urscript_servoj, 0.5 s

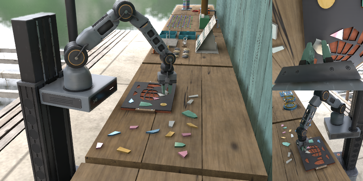R joints -36 44 100 0 36 97, 439 277 877, 0 -1 -100, -88 -48 1, 23. Torso joints 554. Base. Camera 884 -1188 1506, -36 85 -38, 92 39 -2
servoj([-0.6316, 0.7722, 1.7448, -0.0039, 0.6306, 1.7005])
rq_move(192)
set_torso([0.554])
set_base([0.000, 0.000, 0.0000])

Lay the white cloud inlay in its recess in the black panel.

servoj([-0.8164, 0.9175, 1.4727, 0.0037, 0.7545, 2.1979])
rq_move(209)
set_base([0.000, 0.000, 0.0003])
